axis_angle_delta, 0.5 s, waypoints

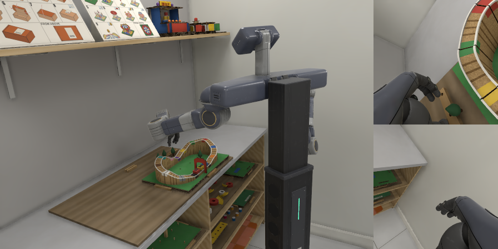R 299 -522 172, 0 0 -100, 83 -56 0, 96, tips 15 -12 123, 21 106 124, 4 106 125, -13 107 122, -28 104 102. L 681 149 100, 21 13 -97, -50 87 0, 40, tips 15 -19 124, 23 -75 125, 6 -75 125, -10 -40 66, -22 -39 59. Base. Camera -918 854 725, 85 -44 -28, -47 -88 -8

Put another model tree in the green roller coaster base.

right position: 0.0 0.0 0.0; rotation: -0.24 0.96 0.13 0.1
left position: 0.0 0.0 -3.2; rotation: 0.59 -0.71 0.39 0.1; thumb: 0.0 0.0 0.0; index: 0.0 0.0 0.0; middle: 0.0 0.0 0.0; ring: 0.0 0.0 0.0; little: 0.0 0.0 0.0
base: 0.0 0.0 0.0
